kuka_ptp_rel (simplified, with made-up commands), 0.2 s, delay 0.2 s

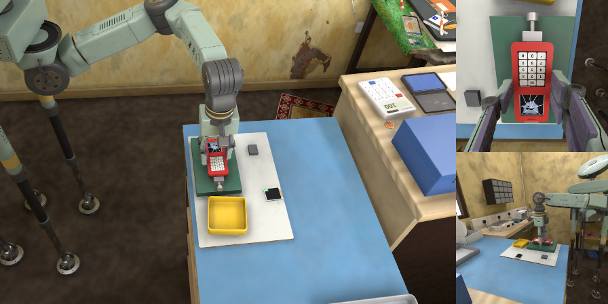R joints -27 111 81 90 68 99 10, 711 -191 66, 0 0 -100, -97 -23 0, 48. Torso joints 569. Camera 738 -823 853, 0 63 -78, 99 9 7

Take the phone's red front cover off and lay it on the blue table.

PTP_REL {A1 1.36, A2 -0.03, A3 0.86, A4 -5.34, A5 0.93, A6 1.19, A7 4.01}
GRIP(36.9)
